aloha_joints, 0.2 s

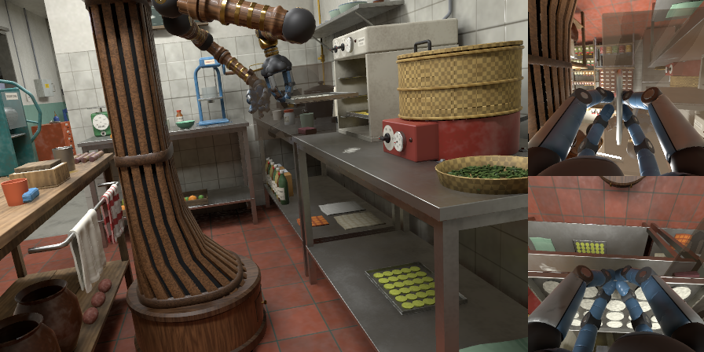R joints 29 71 -96 130 61 -101 51, 489 -4 805, 19 -2 -98, 66 74 11, 5, tips 0 -13 177, 11 -2 177, -1 11 177, -11 1 178. L joints 79 88 -134 106 -18 63 7, 406 276 769, -22 -92 -31, 74 4 -67, 17, tips 0 19 179, 18 0 179, 0 -18 179, -19 0 179. Torso joints 430. Camera 137 -1750 877, 13 97 -22, 98 -15 -11
[1.376, 1.534, -2.346, 1.845, -0.313, 1.095, 0.117, 0.09, 0.000, 0.019, 0.179, 0.018, 0.000, 0.179, 0.000, -0.018, 0.179, -0.019, 0.000, 0.179, 0.509, 1.243, -1.669, 2.271, 1.070, -1.762, 0.895, 0.02, 0.000, -0.013, 0.177, 0.011, -0.002, 0.177, -0.001, 0.011, 0.177, -0.011, 0.001, 0.178, 0.430]

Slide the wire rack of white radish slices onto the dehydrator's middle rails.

[1.376, 1.534, -2.347, 1.845, -0.314, 1.094, 0.118, 0.08, 0.000, 0.018, 0.179, 0.018, 0.000, 0.179, 0.000, -0.019, 0.179, -0.019, 0.001, 0.180, 0.508, 1.298, -1.683, 2.224, 1.093, -1.697, 0.870, 0.00, -0.005, 0.003, 0.167, -0.011, 0.015, 0.162, 0.006, -0.024, 0.147, 0.018, -0.008, 0.156, 0.431]
